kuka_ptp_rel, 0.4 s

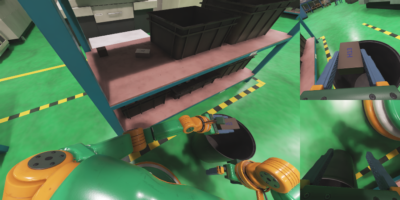R joints -14 50 5 143 56 -113 39, 218 -246 275, 0 0 -100, 0 100 0, 80. L joints 40 -15 -59 61 40 -23 153, 421 -258 352, 41 -86 -31, -91 -36 -21, 50. Torso joints 219. Camera 125 20 782, 59 19 -78, 30 -95 0

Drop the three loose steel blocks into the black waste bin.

R: PTP_REL {A1 -0.09, A2 -0.04, A3 -0.11, A4 -0.08, A5 -0.20, A6 0.14, A7 -0.08}
L: PTP_REL {A1 6.12, A2 -2.25, A3 -17.47, A4 -15.24, A5 28.95, A6 13.83, A7 -9.52}
L: GRIP(39.9)
